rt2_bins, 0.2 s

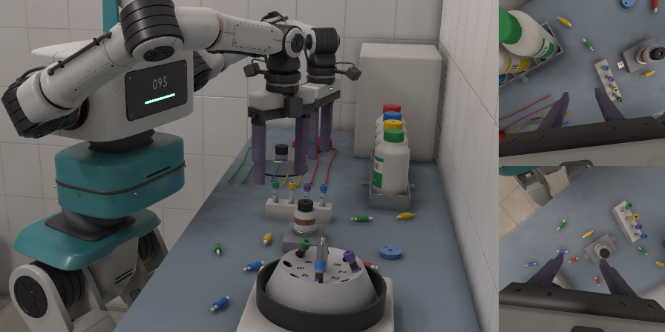R 402 46 175, 0 -1 -100, 42 91 -1, 90. L 359 336 141, 0 0 -100, 0 -100 0, 64. Base. Camera 960 -1063 589, -47 83 -31, 87 49 1

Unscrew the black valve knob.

0 134 146 122 127 129 54 76 128 128 128 128 128 128 128 128 128 128
